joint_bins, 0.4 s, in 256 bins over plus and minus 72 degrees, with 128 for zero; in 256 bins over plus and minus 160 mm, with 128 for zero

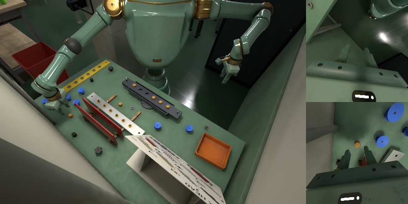R joints 43 52 -26 66 94 -115 -46, 478 -527 931, -1 0 -100, -98 17 1, 42. L joints 115 83 -121 126 -123 96 -80, 342 374 1030, 0 0 -100, -100 8 0, 42. Torso joints 399. Base. Camera 953 -67 1657, -58 3 -81, 3 100 2

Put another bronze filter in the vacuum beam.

127 126 128 124 124 134 123 98 128 128 128 128 128 128 128 98 128 128 128 128
